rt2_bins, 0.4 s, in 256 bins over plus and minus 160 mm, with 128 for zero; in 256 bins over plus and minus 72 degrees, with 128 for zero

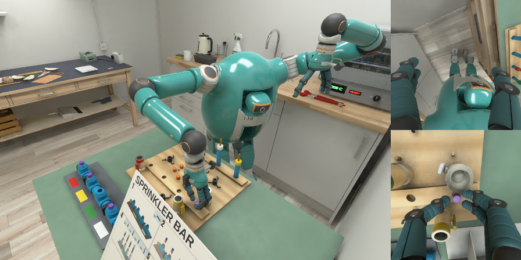R 458 -427 51, 6 2 -100, 93 37 7, 20, tips 0 -19 145, 12 18 147, -12 18 147. L 325 97 330, 0 0 -100, 0 -100 0, 126, tips 0 75 145, 12 -74 147, -12 -74 147. Base. Camera 899 -597 635, -79 29 -53, 34 94 2

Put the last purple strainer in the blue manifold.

0 128 128 125 128 128 128 238 128 130 127 128 127 127 128 126 127 128 128 128 128 128 128 0 128 128 128 128 128 128 128 128 128 128 128 128
